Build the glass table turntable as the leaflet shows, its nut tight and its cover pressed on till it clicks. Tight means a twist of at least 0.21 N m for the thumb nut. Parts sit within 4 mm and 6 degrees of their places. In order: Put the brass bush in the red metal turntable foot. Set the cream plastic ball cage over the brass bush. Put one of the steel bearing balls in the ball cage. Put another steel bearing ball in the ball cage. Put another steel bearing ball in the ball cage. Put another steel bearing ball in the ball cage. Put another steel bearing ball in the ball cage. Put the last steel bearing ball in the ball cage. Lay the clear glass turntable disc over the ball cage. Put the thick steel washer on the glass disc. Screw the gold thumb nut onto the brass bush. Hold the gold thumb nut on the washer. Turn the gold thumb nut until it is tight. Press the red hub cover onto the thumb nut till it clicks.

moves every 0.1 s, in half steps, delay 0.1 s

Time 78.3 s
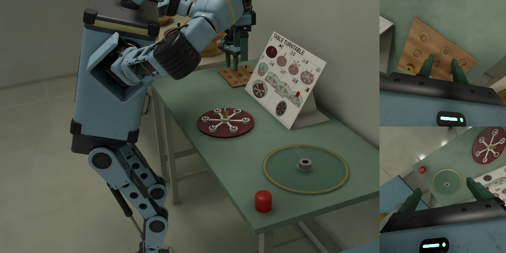C530 R530635580500600500493500600110e485612527 L539734787500600499439501579043e467650789

L523502588500498500500
L517500567500498500500
L510500546
L505500523
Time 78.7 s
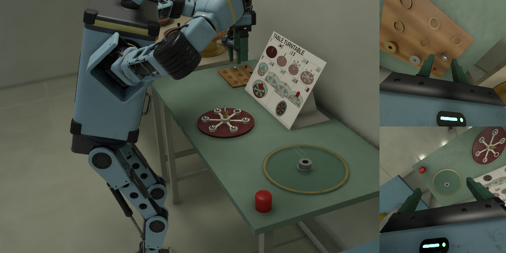C530 R530635581500600500493500600110e485612527 L543734802500600499438501578043e472652786

L503500509
hold
hold
hold
L499522501
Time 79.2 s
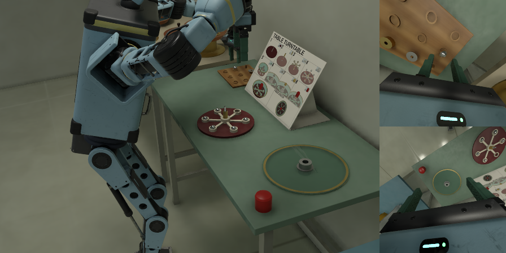C530 R530635580500600500493500600110e485612527 L543734803500600499438501578043e472653786

L499542501
L500548500501500501500
L501540501
L500524500
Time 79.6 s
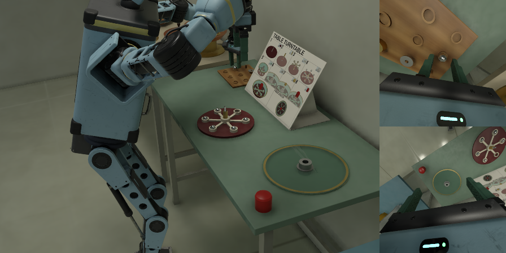C530 R530635580500600500493500600110e485612527 L543743803500600500438500578043e475657784

hold
L500500500
L500500500501500499460
L500500500500500500460
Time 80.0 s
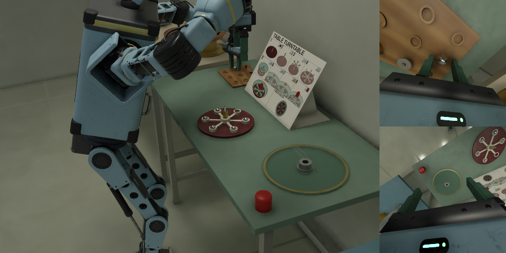C530 R530635580500600500493500600110e484612527 L543744803500600500438500578037e475658784

L500500500500500500463
hold
hold
hold
L500476500
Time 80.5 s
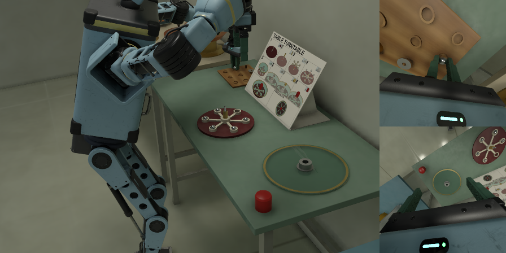C530 R530635580500600500493500600110e485612527 L543744803500600500438500578020e475658784

L497452497
L496432482
L490428457
L483450427e470464521
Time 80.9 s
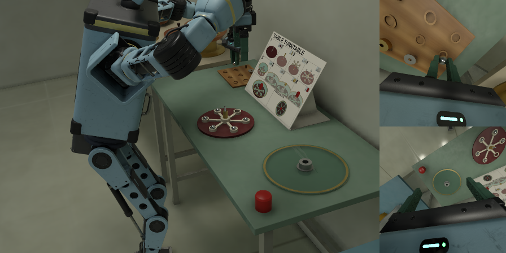C530 R530635581500600500493500600110e485612527 L543733800500600500438500578020e469651788

L480484403e477476514
L481500393
L481502391
L484498391
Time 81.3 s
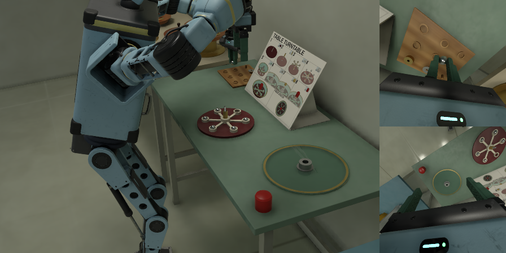C530 R530635580500600500493500600110e485613527 L538729780500600501438500578020e466647790

L486500392
L487500391
L490500391e533496482
L491500389e540494475
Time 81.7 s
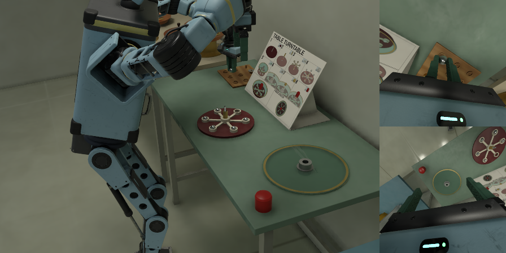C530 R530635580500600500493500600110e485613527 L535729756500600501438500578020e471647787

L493500391e546500470
L495498391e550502466
L495502391e555506459
L500498390e556504452
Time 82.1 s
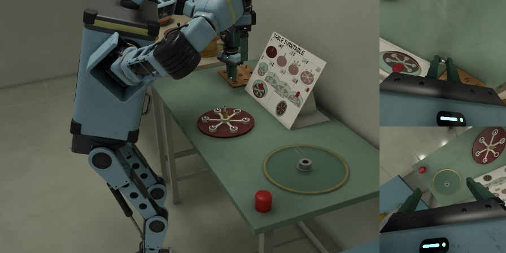C530 R530636580500600500493500600110e485613527 L534729731500600501438500578020e482648780

L501498391e558504445
L502502393e558508439
L505500390e558510433
L507500394e554508429
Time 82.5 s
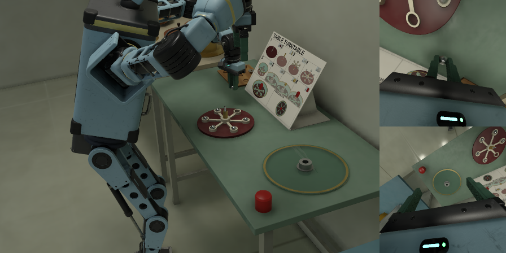C530 R530635580500600500493500600110e485612527 L534729707500600500438500578020e495649766

L507500403
L507498427
L504500452
L502500476
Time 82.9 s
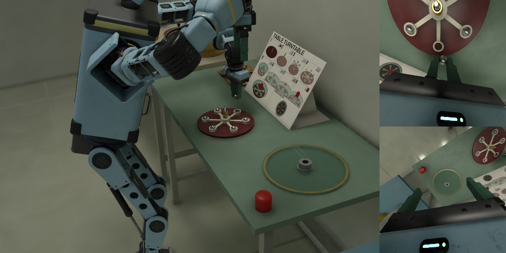C530 R530635580500600500493500600110e485612527 L535729688500600501438500578020e503650754

L502500490
L500500497
hold
hold
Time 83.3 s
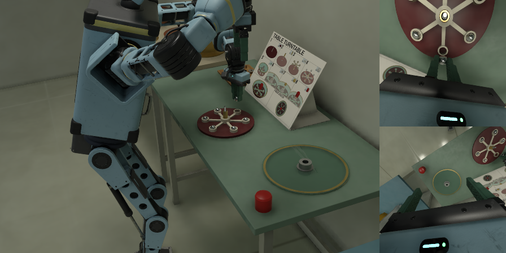C530 R530635580500600500493500600110e485612527 L535729686500600500438500578020e503651753

L500500500
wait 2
L500516500499500501500
L500532500
L500544500
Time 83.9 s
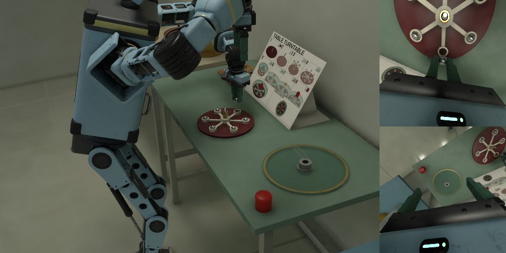C530 R530635580500600500493500600110e485613527 L535733686499600500438500578020e503653752

L500546500
L500542500
L501530499500500500520
L500516500
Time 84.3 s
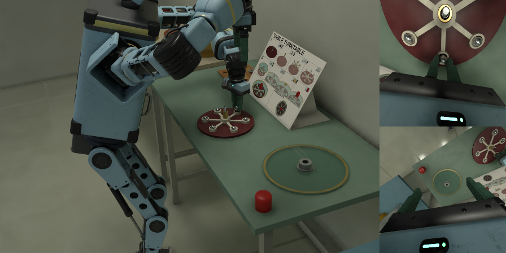C530 R530635580500600500493500600110e485612527 L536742686499600500438500578025e503658750

L500506500
hold
hold
hold
L500478500
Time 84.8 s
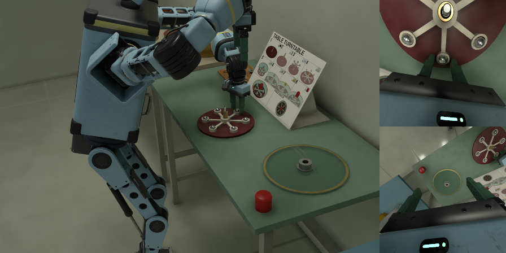C530 R530635580500600500493500600110e485612527 L536742686499600500438500578040e503658750

L500454500499500499500
L500434500
L499426501e500454511
L499434501
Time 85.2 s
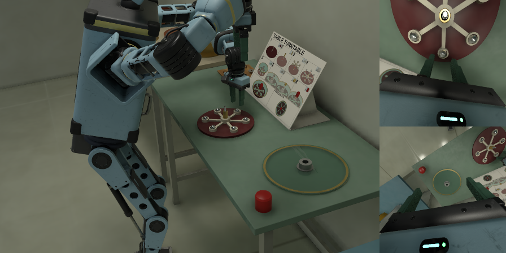C530 R530635580500600500493500600110e485612527 L535729686500600499438501578040e503651753

L500454500
L500478500
hold
hold
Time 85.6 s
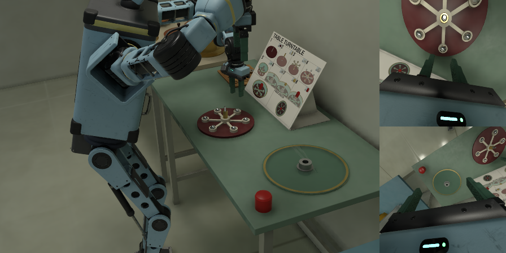C530 R530635580500600500493500600110e485612527 L535723686500600499438501578040e503647754

hold
L500500500 B501499499
B502495497
B504490493
B506484489
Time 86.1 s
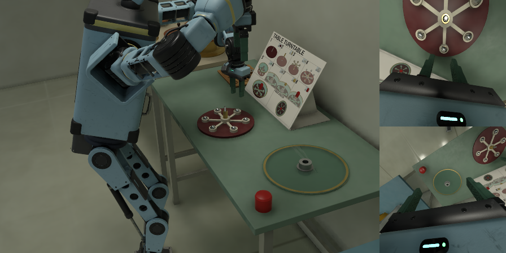C530 R530635578500600500494500600110e484612525 L537723683500600499438501579040e505647751

B508479486
B510475483
B511472480
B512469478
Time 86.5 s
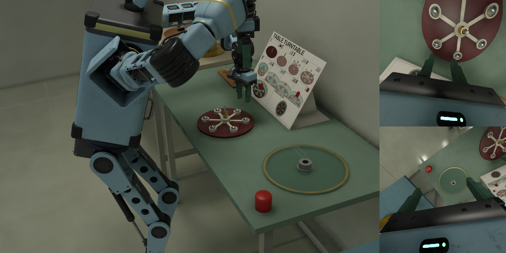C530 R531635562500600500499500600110e483612512 L543723667500600499443501582040e515647737

B513466477
B514464475
B514463475
B514464475
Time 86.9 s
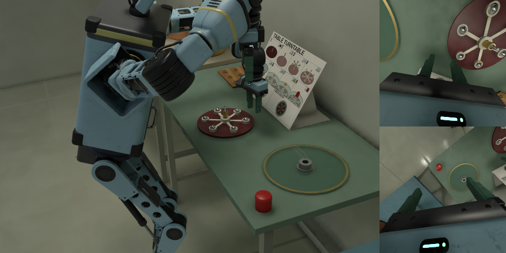C530 R531635539500600500506500600110e479612493 L551723643500600499449501586040e528647715

B514465476
B513467477
B512469478
B510472480
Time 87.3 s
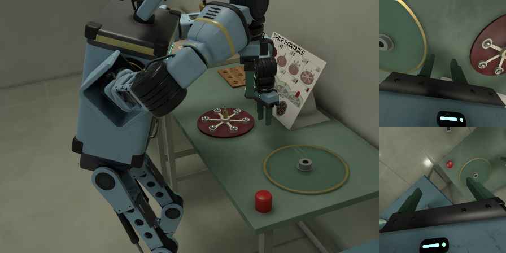C530 R530635517500600500513500599110e474612475 L557723619500600499455501589040e539647693

B509476483
B508481487
B506486490
B503491494
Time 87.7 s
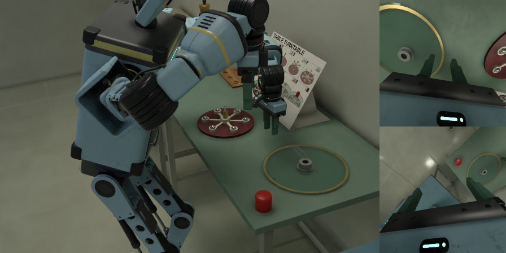C530 R528635504500600500518500598110e470612464 L559723605500600499459501591040e544647679

hold
hold
hold
hold
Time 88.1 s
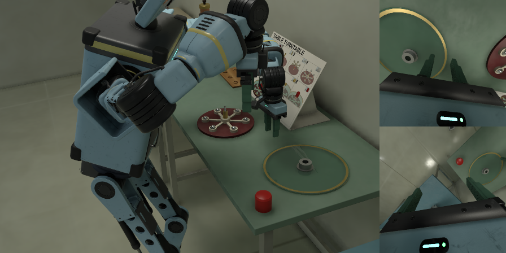C530 R527635503500600500518500598110e470612463 L559723604500600499459501591040e545647678

hold
hold
hold
hold
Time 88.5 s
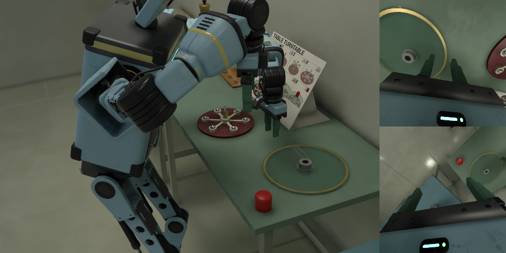C530 R528635503500600500518500598110e470612463 L559723604500600499459501591040e545647678

L519508488500502500505
L539516471501504499515
L559526455503504500500
L573532444500506500509
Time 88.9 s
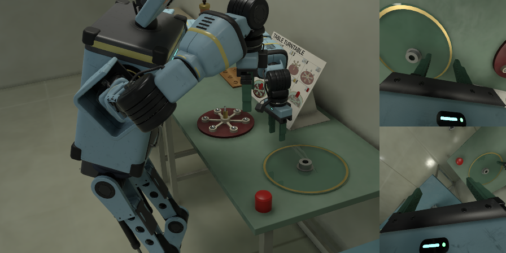C530 R528635503500600500518500598110e470612463 L567726598500600500461500592055e546650670

L578532440500508500500
L575530445500506500504
L558524456499504499500
L540518470499504499500
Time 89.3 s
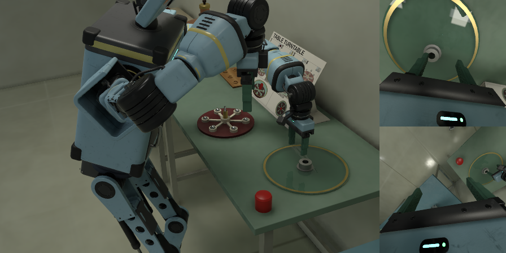C530 R528635503500600500518500598110e470612463 L582733587499600500466500594068e546656652

L522510485
L509502495
L503500497500500497500
hold
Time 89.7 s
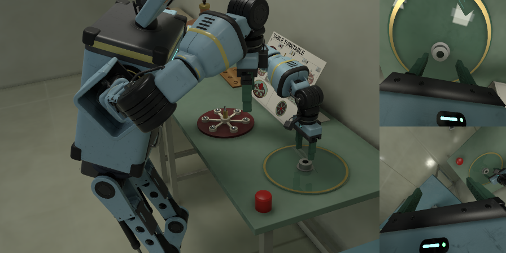C530 R528635503500600500518500598110e470612463 L585734585500600500467500594068e545658647

hold
L501500501
hold
hold
L502512496
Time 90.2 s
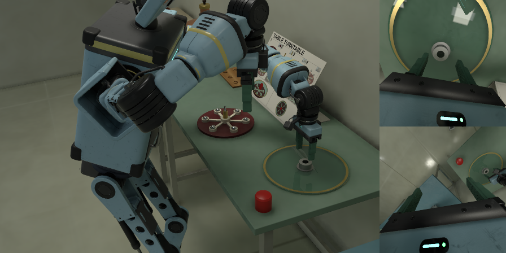C530 R528635503500600500518500598110e470612463 L585734585500600500467500594068e545658647

L503524492
L502526493499500501500
L502522496
L501522499
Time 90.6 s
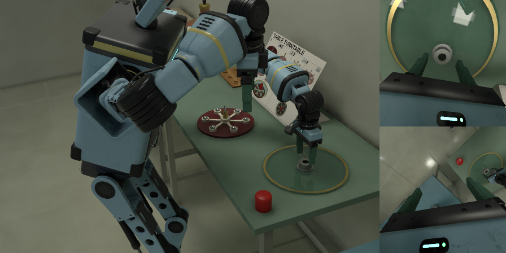C530 R528635503500600500518500598110e470612463 L586739583500600499467500594068e544661645

L500526500
L500530500
L500530500
L500520500
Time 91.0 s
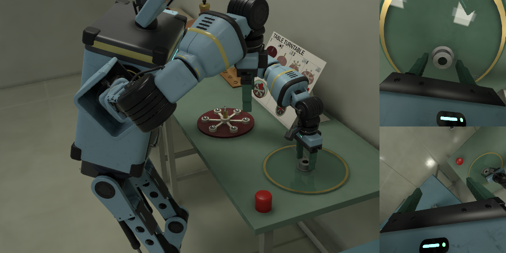C530 R528635503500600500518500598110e470612463 L586745583500600499467500594068e542664643

hold
hold
L500498500500500500460
L500500500500500500460
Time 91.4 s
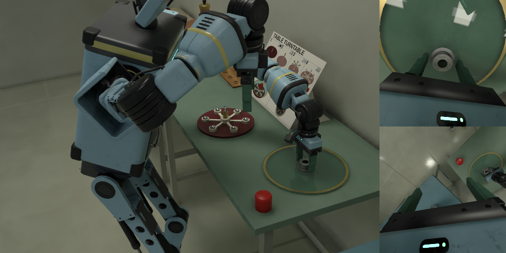C530 R528635503500600500518500598110e470612463 L586746583500600499467500594059e542665642

L500500500500500500460
L500500500500500500460
L500500500500500500490
L500500500500500500490
L500500500500500500490
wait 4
L499478501
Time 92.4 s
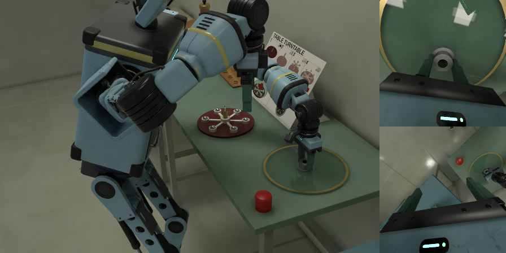C530 R528635503500600500518500598110e470612463 L586746583500600499467501594043e542665642

L497452503
L493418507
L480398517
L461404534
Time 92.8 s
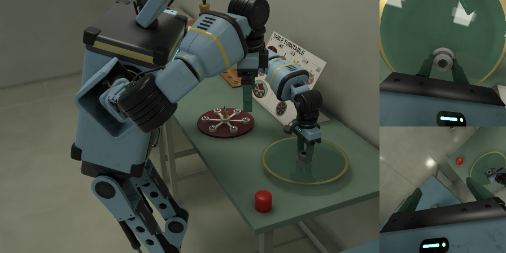C530 R528635503500600500518500598110e470612463 L583732585500600500467500594043e545656650

L445422547
L431448558e502458589
L425466563e495468588
L418482567e490480585
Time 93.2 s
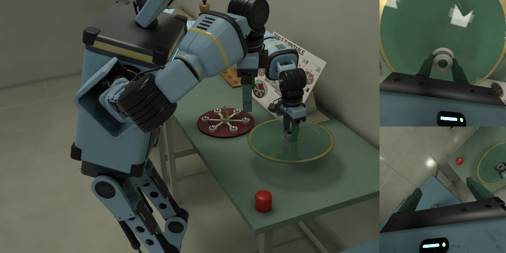C530 R528635503500600500518500598110e470612463 L570721598500600499467501594043e546647670

L418490567e484486582
L419494569e481490579
L421494567e477492574
L419496566e474496569
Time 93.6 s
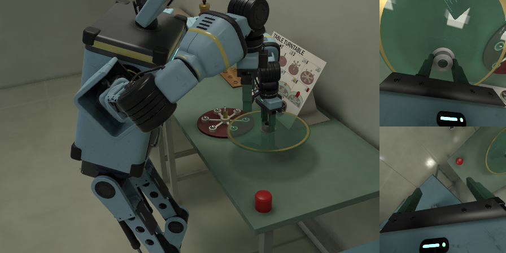C530 R528635503500600500518500598110e470613463 L552721613500600499467501594043e542646687

L426494559e473494562
L441496548e478498546
L461494532e484498532
L481494515e491498514
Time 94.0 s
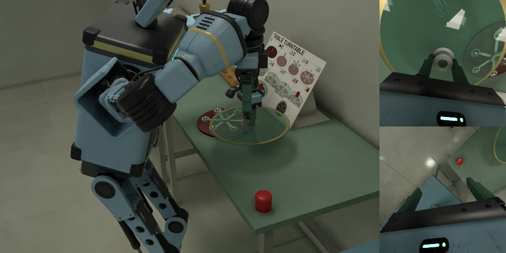C530 R528635503500600500518500598110e470613463 L539721623499600499467500594043e537645698

Le497496503
hold
hold
hold
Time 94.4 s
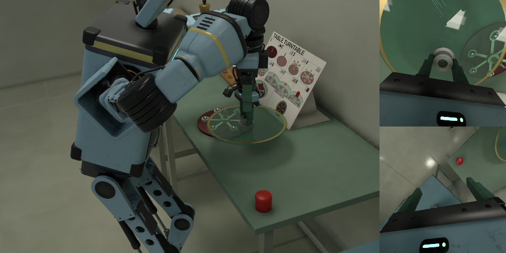C530 R528635503500600500518500598110e470612463 L539721624499600499467500594043e537645699

B498503500
B495509500
B491516499
B487521499
B484526499
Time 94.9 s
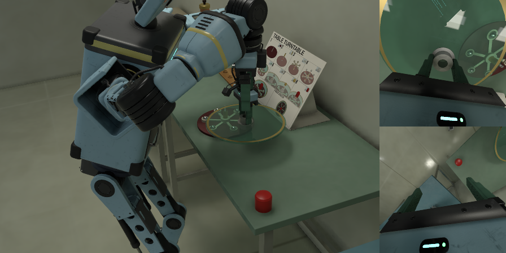C530 R526635508500600500518500598110e467612470 L537721628499600500467500594043e535645705

B481530499
B480533499
B479534499
B479534499
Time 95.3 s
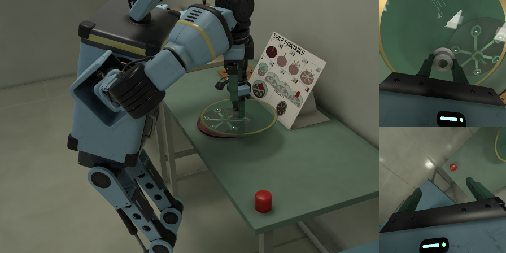C530 R520635522500600500519500598110e461612485 L531721643499600499467500594043e529645720

B480534499
B481532499
B482529499
B485524499
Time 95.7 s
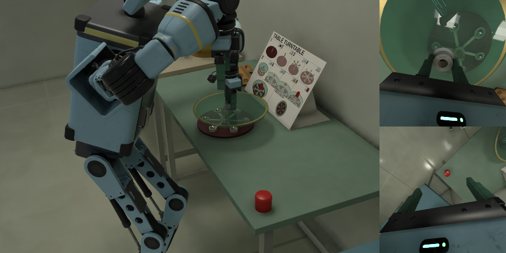C530 R513635538500600500519500598110e454612500 L525721659499600499467500595043e523645736

B488519499
B492514500
B496508500
hold
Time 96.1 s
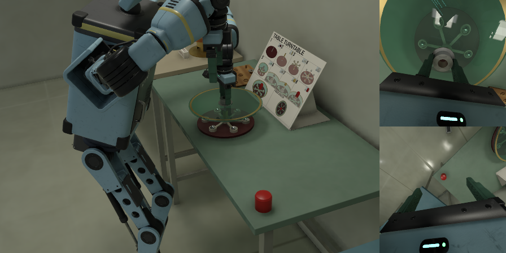C530 R510635547500600500519500598110e452612507 L522721667499600499467501595043e521645743

hold
hold
hold
hold
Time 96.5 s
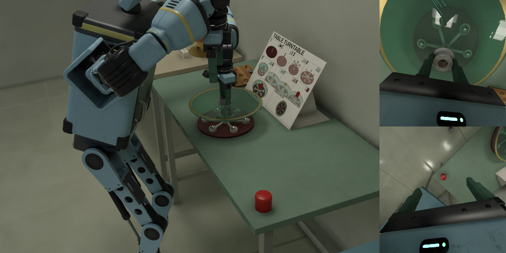C530 R510635546500600500519500598110e452612507 L522721667499600499468500595043e521645742

hold
hold
hold
L510486504
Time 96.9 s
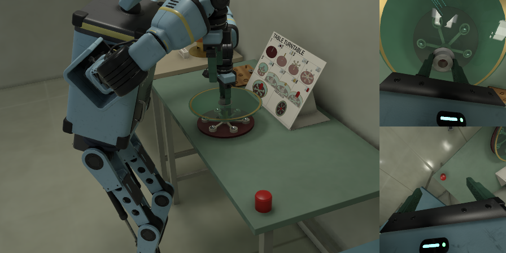C530 R510635547500600500519500598110e452612507 L522721667499600499468500595043e521645742

L522480512501500499500
L529486513
L527496513
L517498509
